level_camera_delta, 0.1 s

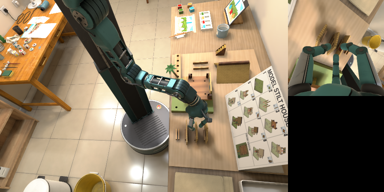R 91 841 325, -4 94 -34, -99 -1 11, 30, tips 0 -24 152, 20 12 153, -20 12 152. Base. Camera 975, -17 83 53, 98 20 0

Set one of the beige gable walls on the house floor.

R500523492499499500501i500500500m500500500 B500500500
